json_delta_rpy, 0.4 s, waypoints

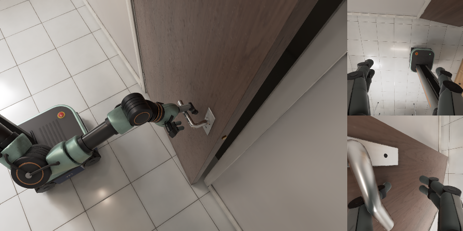R 615 -555 949, 65 -18 -73, -74 2 -67, 59, tips 0 -39 146, 12 38 147, -12 38 147. L 314 326 1122, 0 0 -100, 0 -100 0, 126, tips 0 75 145, 12 -74 147, -12 -74 147. Camera 376 -812 1757, 23 33 -91, 84 -54 2

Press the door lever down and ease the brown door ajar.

{"right": {"position": {"x": -18.0, "y": 12.6, "z": 13.1}, "rotation": {"roll": 6.0, "pitch": -0.4, "yaw": -1.5}, "thumb": {"thumb_x": 0.0, "thumb_y": -0.2, "thumb_z": 0.1}, "index": {"index_x": 0.0, "index_y": -0.3, "index_z": 0.1}, "middle": {"middle_x": 0.0, "middle_y": -0.3, "middle_z": 0.1}}, "left": {"position": {"x": -0.1, "y": 0.2, "z": 0.0}, "rotation": {"roll": 0.0, "pitch": -0.1, "yaw": 0.0}}}
